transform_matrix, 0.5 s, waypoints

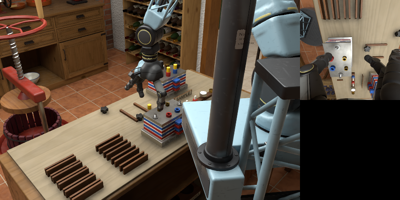R 530 290 188, 2 1 -100, 84 54 2, 98, tips 0 -67 176, 30 121 161, 0 55 178, -30 124 158. Base. Camera -529 393 810, 86 -8 -51, -10 -99 -1
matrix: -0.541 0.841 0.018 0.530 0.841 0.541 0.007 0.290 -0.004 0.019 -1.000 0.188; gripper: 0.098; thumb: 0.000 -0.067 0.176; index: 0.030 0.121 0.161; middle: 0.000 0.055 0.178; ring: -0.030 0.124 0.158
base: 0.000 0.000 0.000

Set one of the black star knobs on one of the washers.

matrix: -0.539 0.842 0.023 0.572 0.842 0.539 0.007 0.306 -0.006 0.023 -1.000 0.187; gripper: 0.066; thumb: 0.000 -0.050 0.176; index: 0.030 0.125 0.157; middle: 0.000 0.039 0.178; ring: -0.030 0.126 0.156
base: 0.000 0.000 0.001
